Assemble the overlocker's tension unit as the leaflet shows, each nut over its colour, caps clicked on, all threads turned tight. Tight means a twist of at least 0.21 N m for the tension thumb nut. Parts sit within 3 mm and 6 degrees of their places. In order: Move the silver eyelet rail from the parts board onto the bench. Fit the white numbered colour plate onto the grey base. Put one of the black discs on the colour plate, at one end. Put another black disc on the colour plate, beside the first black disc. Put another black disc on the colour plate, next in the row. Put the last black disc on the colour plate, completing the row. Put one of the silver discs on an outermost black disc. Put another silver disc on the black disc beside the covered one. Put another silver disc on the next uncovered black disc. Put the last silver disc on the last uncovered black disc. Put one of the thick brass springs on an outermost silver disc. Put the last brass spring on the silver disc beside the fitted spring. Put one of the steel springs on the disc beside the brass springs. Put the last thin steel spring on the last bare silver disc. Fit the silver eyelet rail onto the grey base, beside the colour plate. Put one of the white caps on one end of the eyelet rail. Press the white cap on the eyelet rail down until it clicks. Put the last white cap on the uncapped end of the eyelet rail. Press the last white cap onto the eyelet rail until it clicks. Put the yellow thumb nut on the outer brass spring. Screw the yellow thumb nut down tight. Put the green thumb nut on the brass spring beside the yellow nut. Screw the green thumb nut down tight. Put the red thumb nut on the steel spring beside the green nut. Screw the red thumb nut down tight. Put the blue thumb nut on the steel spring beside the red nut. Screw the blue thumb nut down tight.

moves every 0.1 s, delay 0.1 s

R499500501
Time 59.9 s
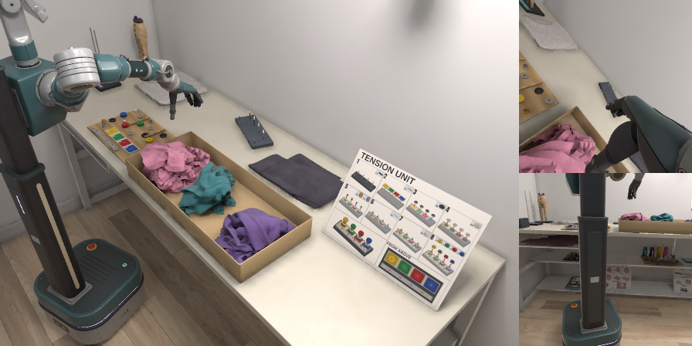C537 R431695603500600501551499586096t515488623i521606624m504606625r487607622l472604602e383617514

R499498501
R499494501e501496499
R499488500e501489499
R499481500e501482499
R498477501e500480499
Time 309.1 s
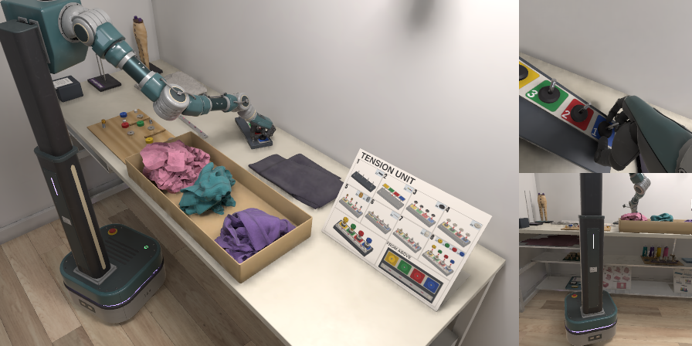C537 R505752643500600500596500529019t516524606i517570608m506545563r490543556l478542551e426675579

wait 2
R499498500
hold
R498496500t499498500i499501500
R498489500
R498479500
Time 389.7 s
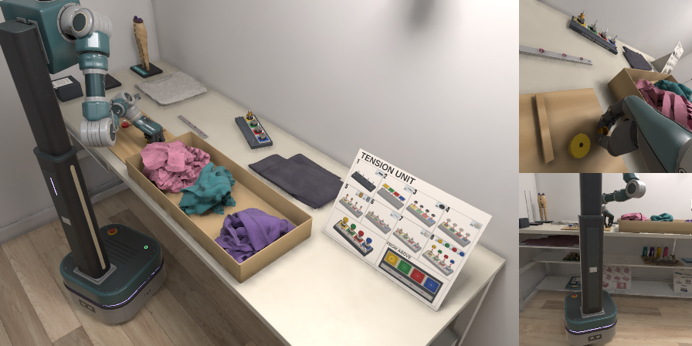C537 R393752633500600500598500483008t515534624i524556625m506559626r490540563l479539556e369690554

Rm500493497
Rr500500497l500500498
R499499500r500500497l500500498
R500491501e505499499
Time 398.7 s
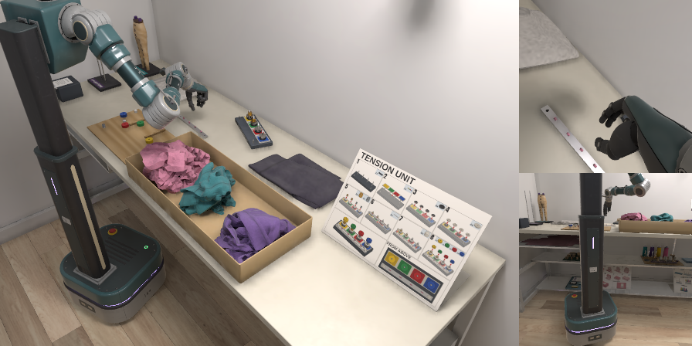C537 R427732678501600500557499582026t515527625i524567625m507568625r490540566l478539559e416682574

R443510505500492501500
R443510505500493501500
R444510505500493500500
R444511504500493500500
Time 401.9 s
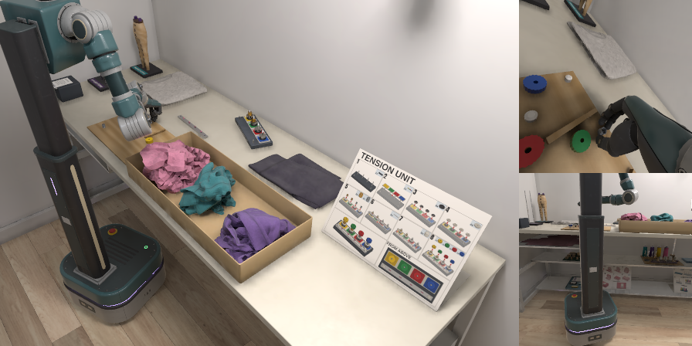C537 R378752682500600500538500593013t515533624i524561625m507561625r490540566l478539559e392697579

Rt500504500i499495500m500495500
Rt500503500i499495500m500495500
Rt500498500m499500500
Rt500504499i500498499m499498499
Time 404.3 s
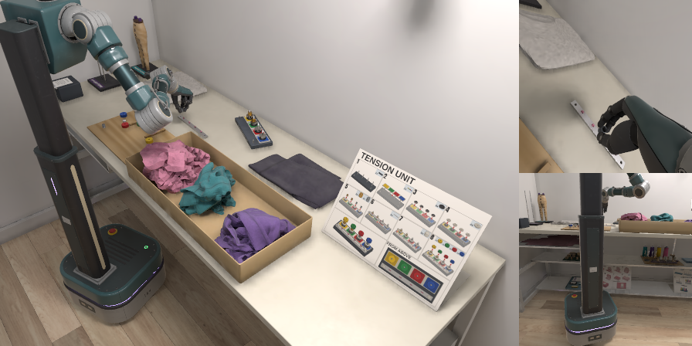C537 R422733674500600500558500582005t515537624i524557625m506556625r490542556l478542551e414682570

R555493488500509500500e521476491
R555495488500508500500
R555497488500508500500
R555498488500509499500
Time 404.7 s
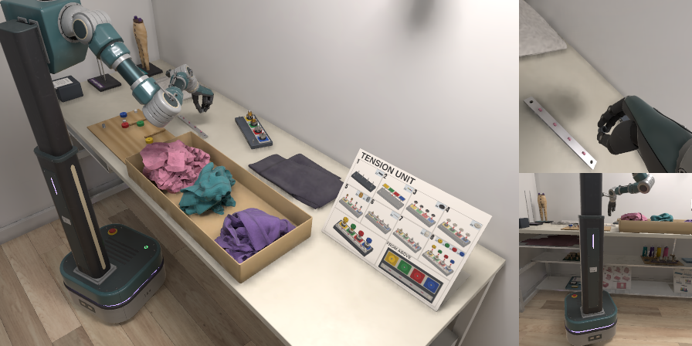C537 R445731669499600500567501574005t515537624i524557625m506556625r490542556l478542551e421673568

R555498488500509499500
R555499488500509499500
R556499488500508499500
R555499488500508499500
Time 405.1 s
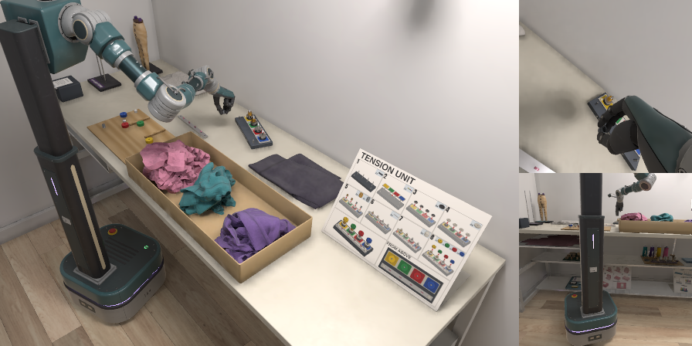C537 R468731664500600500576500565005t515537624i524557625m506556625r490542556l478542551e426669569

R555499488500508499500
R554499488500509499500
R549500489500508499500
R542502490500507500500
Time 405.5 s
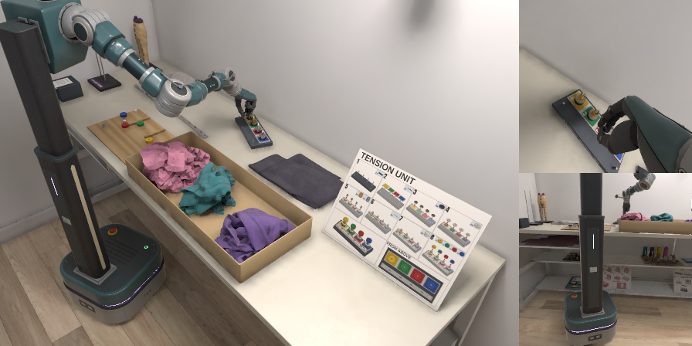C537 R491731659500600500583500556005t515537624i524557625m506556625r490542556l478542551e430667574

R528506493
R516507496500502499500
R505505498
R501501499
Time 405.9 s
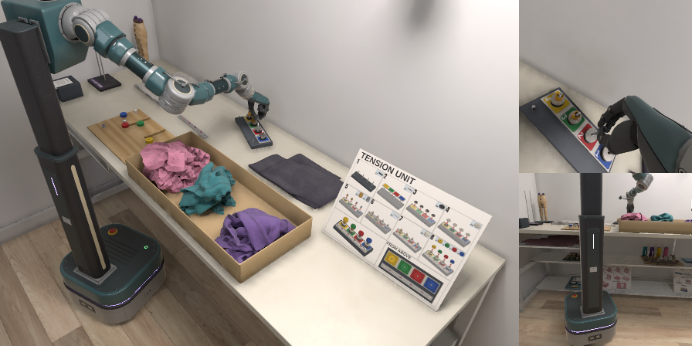C537 R500733657500600500585500553005t515537624i524557625m506556625r490542556l478542551e431668578

hold
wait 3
R498498500
hold
R498498499
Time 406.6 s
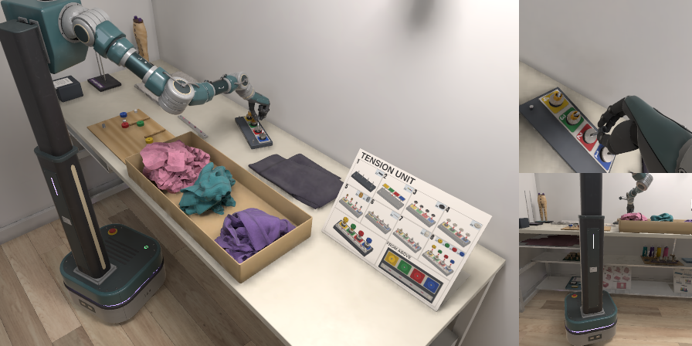C537 R500733657500600500585500553005t515537624i524557625m506556625r490542556l478542551e431668578

hold
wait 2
R498500500
R498502499
R498504499
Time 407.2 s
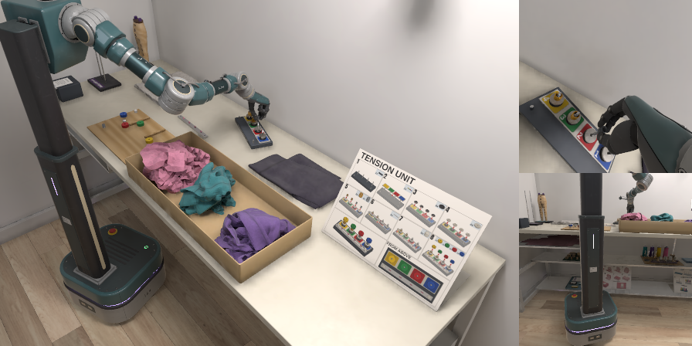C537 R500734657500600500585500553005t515537624i524557625m506556625r490542556l478542551e431668578

R498505499
R498504500
R498503500
R498503500
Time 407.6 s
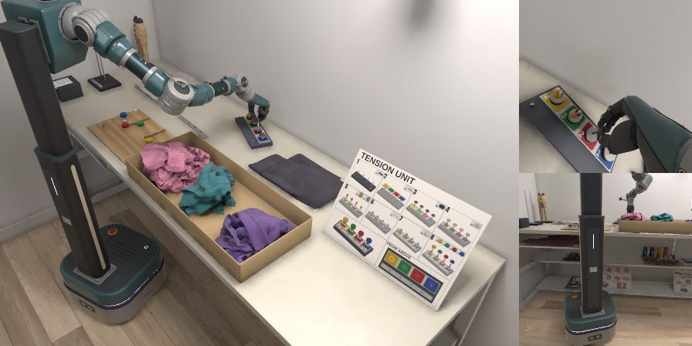C537 R500736657500600499585500553005t515537624i524557625m506556625r490542556l478542551e430669578

R498504500
R498504500
R498504499
R499504499
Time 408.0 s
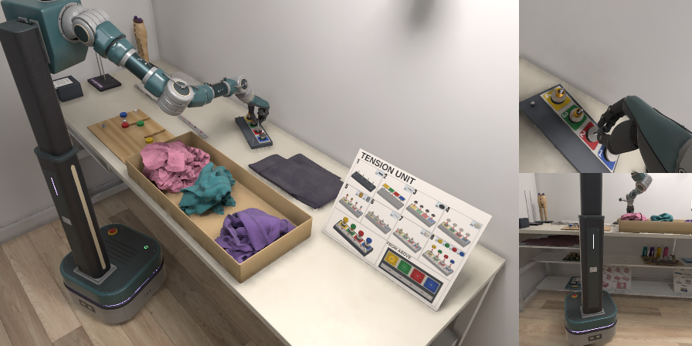C537 R500738657500600500585500553005t515537624i524557625m506556625r490542556l478542551e430670579

R499505499
R499504500
R498504500
R498504499
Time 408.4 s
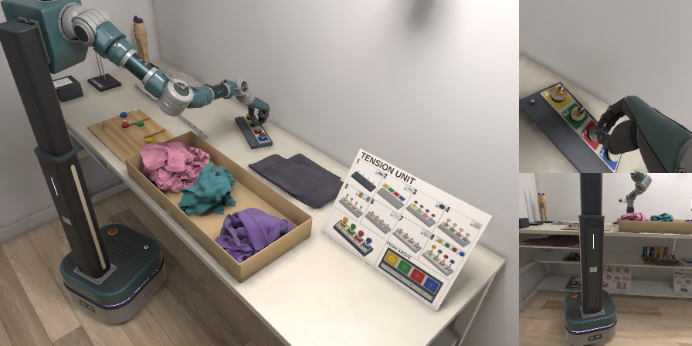C537 R500740657500600500585500553005t515537624i524557625m506556625r490542556l478542551e429671580

R498505499
R499504499
R499504500
R498504500
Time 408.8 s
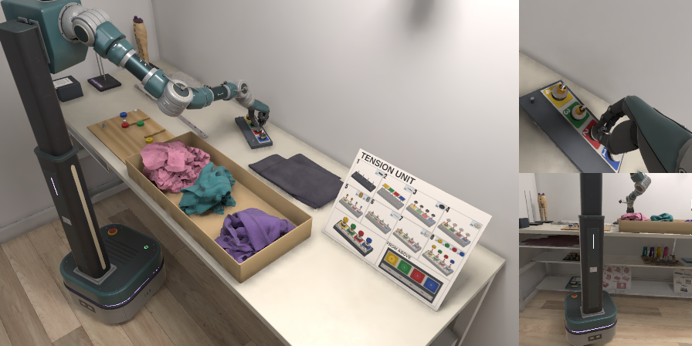C537 R500742657500600500585500553005t515537624i524557625m506556625r490542556l478542551e429672581

R498505500
hold
R499501499
hold
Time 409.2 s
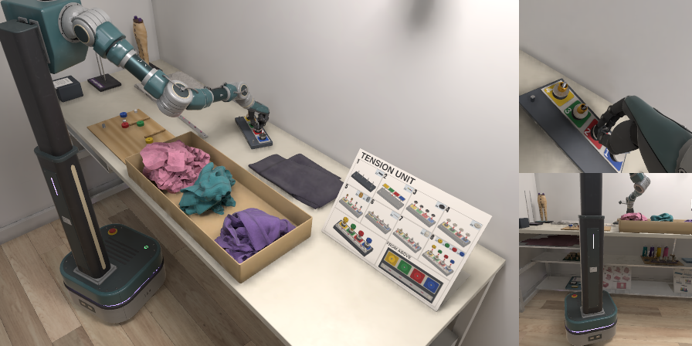C537 R500744657500600500585500553005t515537624i524557625m506556625r490542556l478542551e428673581

hold
Rt501508498i499496499m500496499
R498499500t500503499i500499499m500499499
Rt500499500i500501500m500501500
Rt500499500i500501500
Rt500498500i500502500m500502500
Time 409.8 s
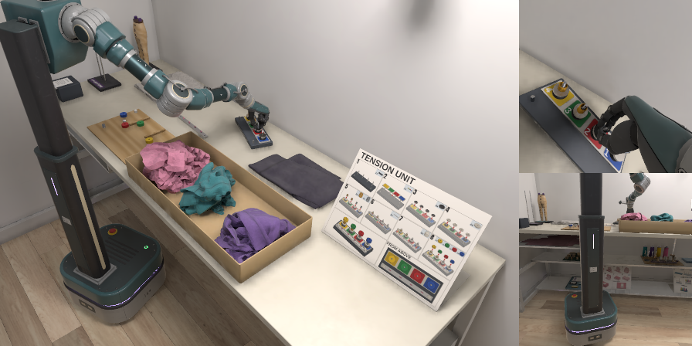C537 R500744657500600500585500553008t515535624i524558625m506557625r490542556l478542551e428673581

Rt500498500i500503500m500503500
Rt500494500i500507500m500507500r500499501l500499501
Rt500493500i500508500m500507500r500497503l500500503
Ri499508500r500498506l501498505
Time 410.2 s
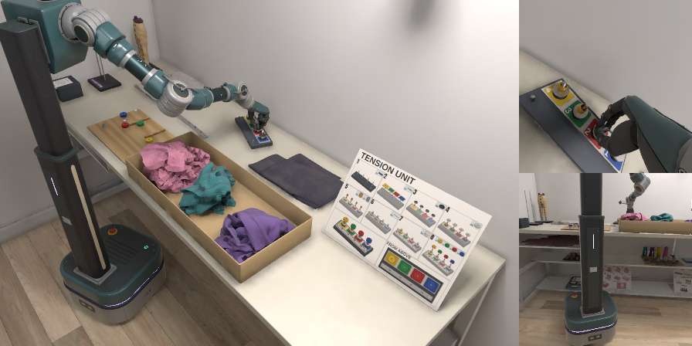C537 R500744657500600500585500553016t515531624i524563625m506562625r490542557l478541552e428673581

Ri499503500l500499503
Ri500500501m500501500l501498505
Ri500498500r500500502
R499497499t500499500i500499500m500501500r500500502
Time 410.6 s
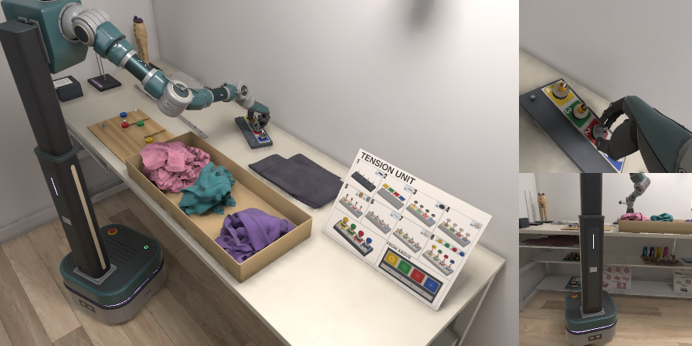C537 R500744657500600500585500553025t515527624i524568626m506566625r490540562l478539557e428673581

R498489499m500501500r500500502
R497479500i500501500r500500502l500500501
R489472501500499500500r500500502
R479471502500498501500
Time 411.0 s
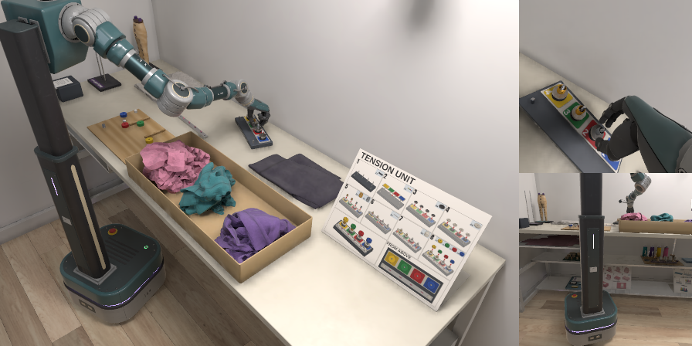C537 R499738657500600500585500553026t515527624i524567625m506567625r490540565l479539559e429670578

R465477502500496500500
R453486504500494500500
R445494504500493501500
R443497505500492501500
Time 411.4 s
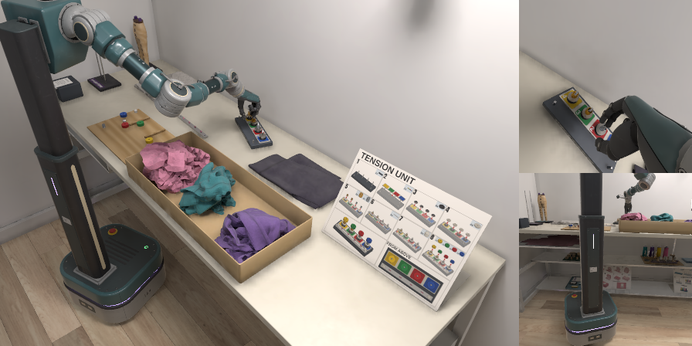C537 R484730658500600500581500558026t515527624i524567625m506567625r490540566l479539560e427667569

R442499505500492500500
R442500505500492500500
R442500505500493501500
R442500505500493501500
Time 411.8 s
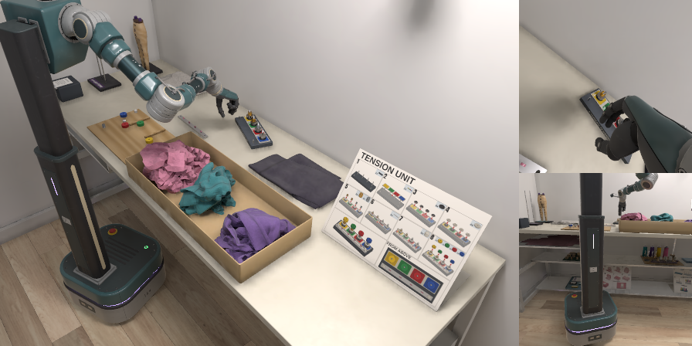C537 R461730660501600500574499567026t515527624i524567625m506567625r490540566l479539560e422669563

R442500505500492501500
R442500505500492500500e489508495
R443500505500493500500
R442500505500493500500
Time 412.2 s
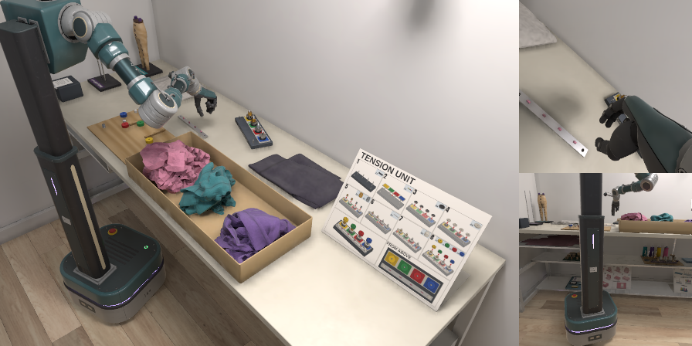C537 R438730663500600500567500574026t515527624i524567625m506567625r490540566l479539560e417674561

R443500505500492501500
R442500505500492501500
R443500505500493500500
R442500505500493500500
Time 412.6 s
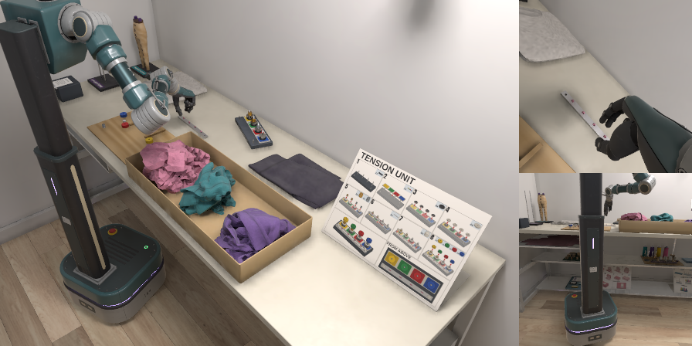C537 R415730665500600500559500581026t515527624i524567625m506567625r490540566l479539560e408681562

R443501505500492500500
R443502505500492500500e479516507
R443503505500493500500
R443505505499493501500
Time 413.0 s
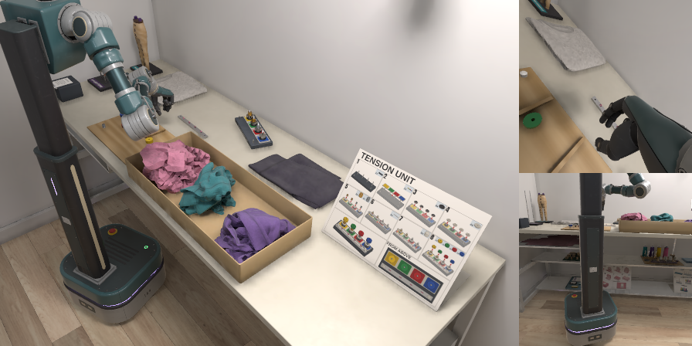C537 R392730667501600501550499587026t515527624i524567625m506567625r490540566l479539560e398689565

R443507505499492501500
R443509505500492500500
R443509505500492500500
R443509505500493500500e471512510
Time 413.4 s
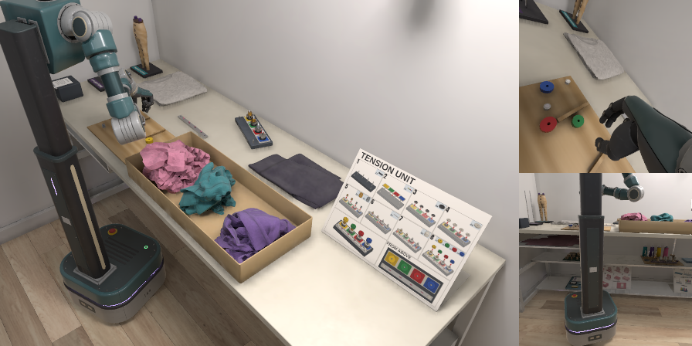C537 R368734669500600500541500591026t515527624i524567625m506567625r490540566l479539560e385695569

R444509505500493500500
R444509505500493501500
R444509505500492501500
R445511505500492500500
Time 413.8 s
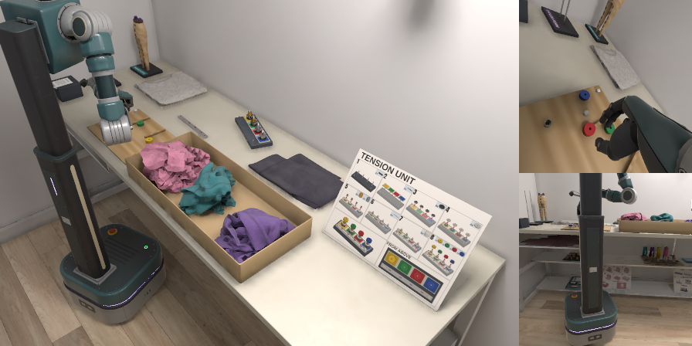C537 R346737671500600500531500595026t515527624i524567625m506567625r490540566l479539560e372699573

R452514505500494500500
R462516504500495501500
R477516502e493502506
R489515501
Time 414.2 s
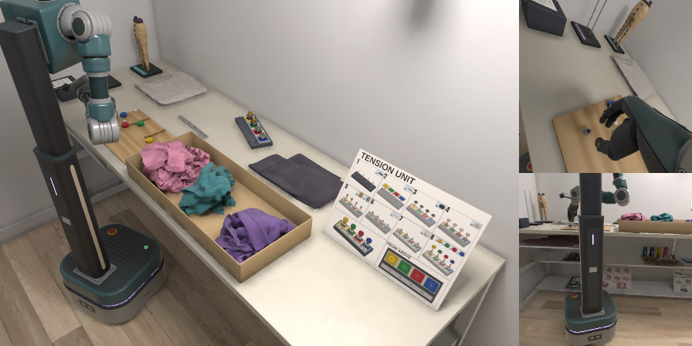C537 R327743673500600500523500597026t515527624i524567625m506567625r490540566l479539560e364701577

R497509500
hold
hold
hold
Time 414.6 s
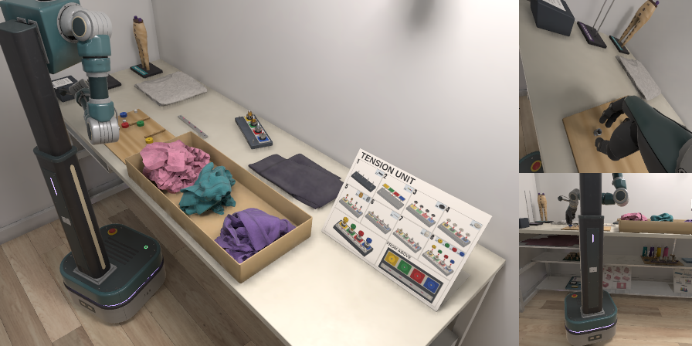C537 R326746672499600500523500597026t515527624i524567625m506567625r490540566l479539560e364701577

hold
hold
R499501501
R500502502
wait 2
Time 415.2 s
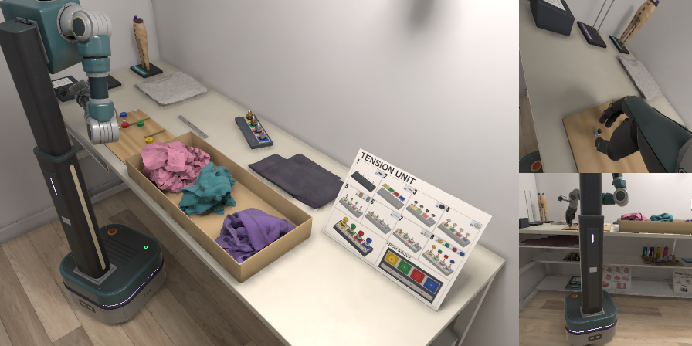C537 R326746673499600500523500597026t515527624i524567625m506567625r490540566l479539560e364701577

hold
R501503502
R503506504
R503509504
R501511502
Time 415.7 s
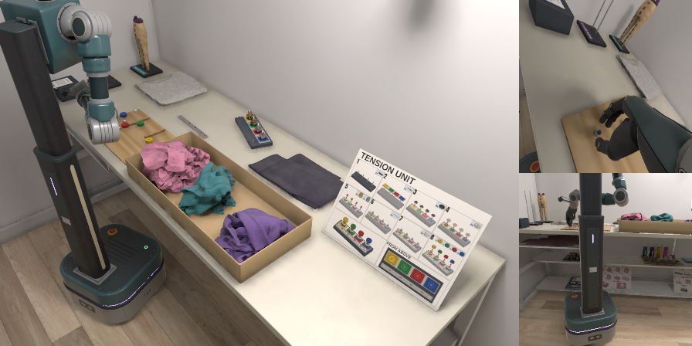C537 R327748674500600500523500597026t515527624i524567625m506567625r490540566l479539560e365701578

R499512500
R499510500
R499506500
hold
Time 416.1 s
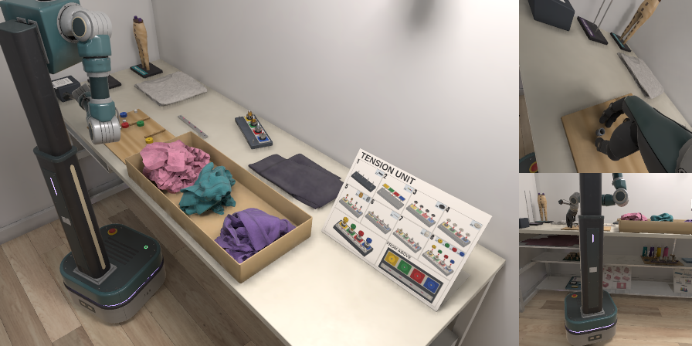C537 R327752674499600500523500597026t515527624i524567625m506567625r490540566l479539560e365701578

hold
Rt500503500i500498500m500498500
Rt500505500i500496500m500495500
hold
Rt500504500i500495500m500495500
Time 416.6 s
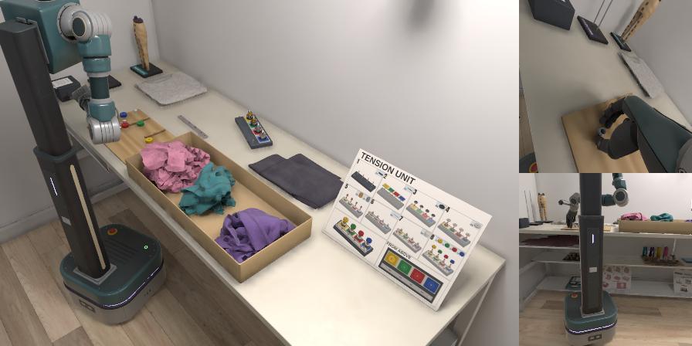C537 R328752674499600500523500597018t515530624i524564625m506563625r490540566l479539560e365701578

Rt500504500i500495500m500495500
Rt500505500i500495500m500495500
Rt500505500i500495500m500495500
Rt500505500i500495500m500495500
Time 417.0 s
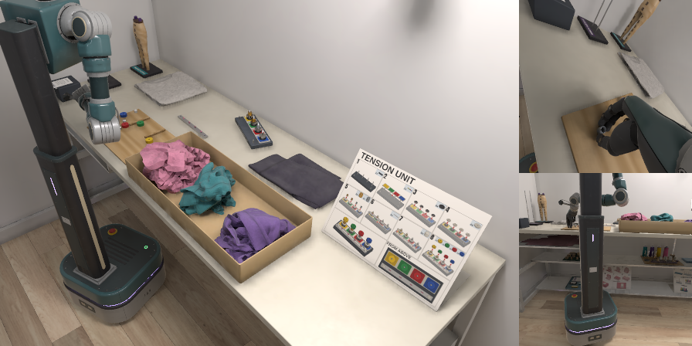C537 R328752674499600500523500597009t515535625i524559626m506557625r490540566l479539560e365701578

Rt500501500i500498500m500495500
Ri500500499m500495500
Rt501506498i499496499m500499499
Rt501511497i499494498m500499498r500501498l500500498
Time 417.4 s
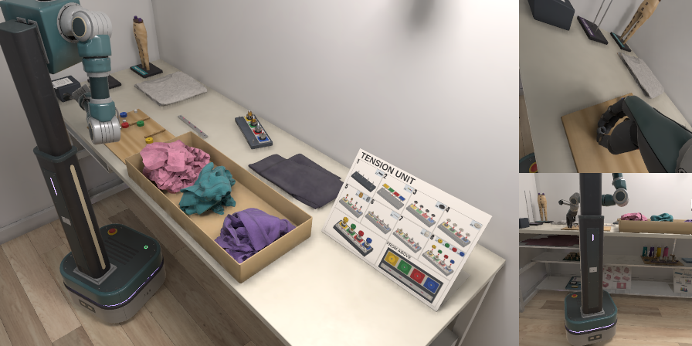C537 R328752674499600500523500597006t515535625i524559625m507553626r490540566l479539560e365701578

Rt502515495i499492498m499497497r500500497l501500497
Rt501513496
Rr500500497l501501497
Rt503510497r500500497
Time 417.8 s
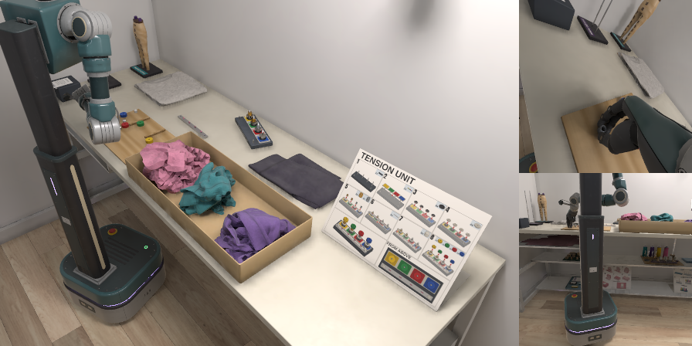C537 R328752674499600500523500597002t513538624i525558626m506552624r490540563l479539556e365701578

Rm500498500l500500498
R499500501r500500497l500500498
R500492501
R502482500i497491497r500501497l500501498
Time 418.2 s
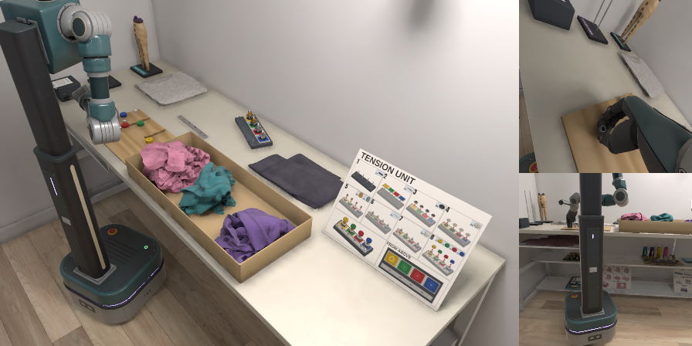C537 R328751674499600500523500597002t514538624i525558626m506552624r490540559l479540554e365701578

R512473498500502499500
R524471496500504499500e513497493
R538476494500506500500m500499499r500501499l500501498
R548482493500507500500
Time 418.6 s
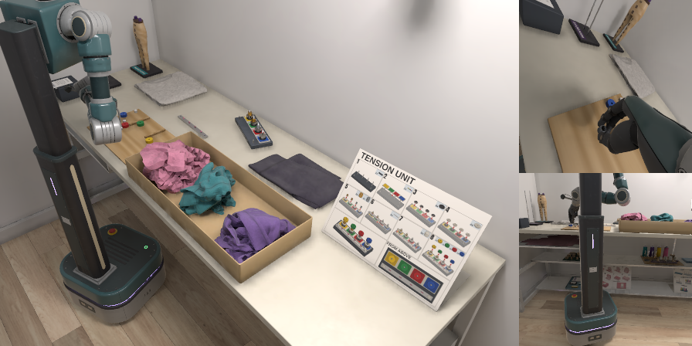C537 R337740672500600500527500596002t514538624i524559626m506552624r490541557l478541552e370700575

R554488491500508500500
R554490491500509500500m501500500r499501499
R554491491500509499500e531489486
R554491491499509499500
